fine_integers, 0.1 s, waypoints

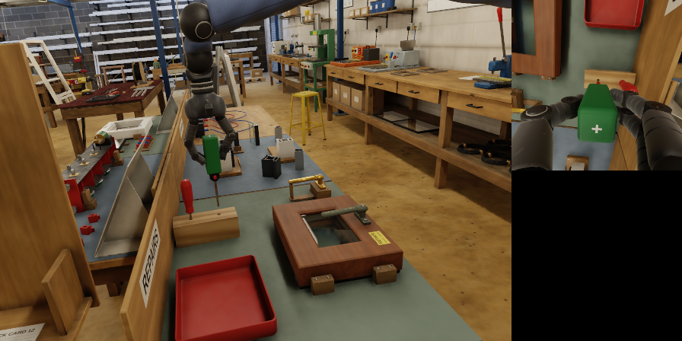R 973 -316 191, -1 0 -100, 91 42 -1, 35, tips 0 -28 176, 15 30 178, -15 30 178. Base. Camera 615 600 494, 23 -91 -35, -97 -22 -9
97296,-31566,19097,-16894,-26388,69,3549,0,-2828,17571,1517,2975,17760,-1517,2968,17763,0,0,0

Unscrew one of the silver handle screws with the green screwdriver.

89550,-31737,22405,-12851,-28603,205,2068,0,129,16297,1517,474,16946,-1517,467,16946,10,-29,-1
